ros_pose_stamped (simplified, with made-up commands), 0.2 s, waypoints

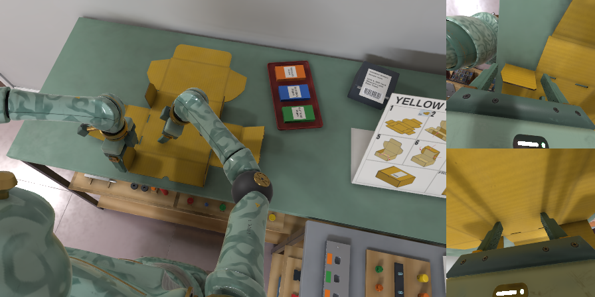R 561 39 18, 1 49 -87, -100 3 0, 80. L 441 118 42, -13 -4 -99, 99 -1 -13, 90. Base. Camera 145 -229 903, 40 8 -92, 20 -98 0
right_pose: {position: {x: 0.5609, y: 0.0394, z: 0.0182}, orientation: {x: -0.673, y: 0.694, z: 0.179, w: 0.183}}
right_gripper: {position: 0.0798}
left_pose: {position: {x: 0.4407, y: 0.1181, z: 0.0422}, orientation: {x: -0.707, y: -0.704, z: 0.058, w: 0.031}}
left_gripper: {position: 0.0904}
base: {forward: 0.0000, left: 0.0000, turn_left: 0.000}

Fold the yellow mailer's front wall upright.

right_pose: {position: {x: 0.5602, y: 0.0385, z: 0.0071}, orientation: {x: -0.675, y: 0.693, z: 0.183, w: 0.175}}
right_gripper: {position: 0.0801}
left_pose: {position: {x: 0.4582, y: 0.1186, z: 0.0473}, orientation: {x: -0.705, y: -0.706, z: 0.057, w: 0.029}}
base: {forward: 0.0001, left: -0.0001, turn_left: 0.000}
